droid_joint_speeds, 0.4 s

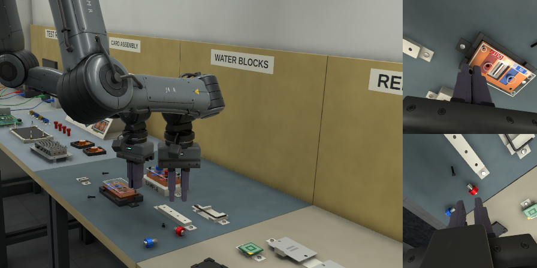R joints -7 29 -12 101 -84 -64 41, 292 -270 101, 0 0 -100, 86 -51 0, 18. L joints 4 1 -47 78 -21 -80 88, 310 -38 52, 0 0 -100, -34 94 0, 6. Torso joints 646. Base. Camera -278 -1084 505, 59 76 -25, 79 -61 3

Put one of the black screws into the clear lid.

[0.00, 0.00, 0.00, 0.00, 0.00, 0.00, 0.00, 0.81, 0.10, 0.02, -0.05, -0.08, -0.35, 0.05, -0.42, 1.00, 0.000, 0.000, 0.000, 0.000]
